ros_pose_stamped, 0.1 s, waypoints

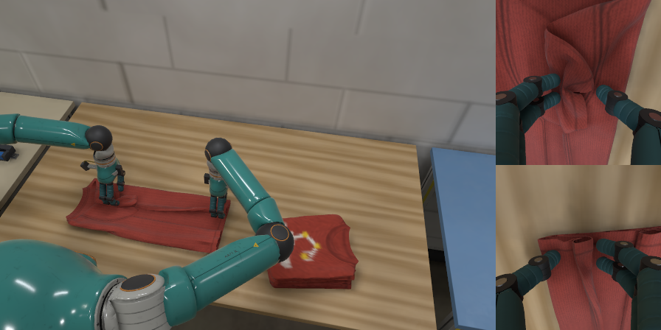R 513 -240 28, -9 0 -100, -99 -5 9, 40, tips 0 -29 145, 12 28 146, -12 28 147. L 473 93 34, -8 1 -100, 100 6 -8, 40, tips 0 29 146, 12 -28 147, -12 -28 147. Base. Camera -154 -503 1049, 63 17 -76, 25 -97 -1
right_pose: {position: {x: 0.5127, y: -0.2395, z: 0.0275}, orientation: {x: 0.724, y: -0.688, z: -0.031, w: 0.030}}
right_gripper: {position: 0.0397}
right_thumb: {thumb_x: 0.0000, thumb_y: -0.0289, thumb_z: 0.1454}
right_index: {index_x: 0.0115, index_y: 0.0277, index_z: 0.1465}
right_middle: {middle_x: -0.0115, middle_y: 0.0280, middle_z: 0.1469}
left_pose: {position: {x: 0.4728, y: 0.0931, z: 0.0336}, orientation: {x: -0.685, y: -0.727, z: 0.025, w: 0.030}}
left_gripper: {position: 0.0396}
left_thumb: {thumb_x: 0.0000, thumb_y: 0.0288, thumb_z: 0.1457}
left_index: {index_x: 0.0115, index_y: -0.0278, index_z: 0.1465}
left_middle: {middle_x: -0.0115, middle_y: -0.0279, middle_z: 0.1468}
base: {forward: 0.0000, left: 0.0000, turn_left: 0.000}

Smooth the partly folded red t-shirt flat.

right_pose: {position: {x: 0.5083, y: -0.2386, z: 0.0275}, orientation: {x: 0.723, y: -0.687, z: -0.052, w: 0.053}}
right_gripper: {position: 0.0404}
right_thumb: {thumb_x: 0.0000, thumb_y: -0.0282, thumb_z: 0.1452}
right_index: {index_x: 0.0115, index_y: 0.0287, index_z: 0.1466}
right_middle: {middle_x: -0.0115, middle_y: 0.0282, middle_z: 0.1469}
left_pose: {position: {x: 0.4631, y: 0.0906, z: 0.0336}, orientation: {x: -0.685, y: -0.726, z: 0.046, w: 0.047}}
left_gripper: {position: 0.0404}
left_thumb: {thumb_x: 0.0000, thumb_y: 0.0294, thumb_z: 0.1456}
left_index: {index_x: 0.0115, index_y: -0.0285, index_z: 0.1466}
left_middle: {middle_x: -0.0115, middle_y: -0.0287, middle_z: 0.1468}
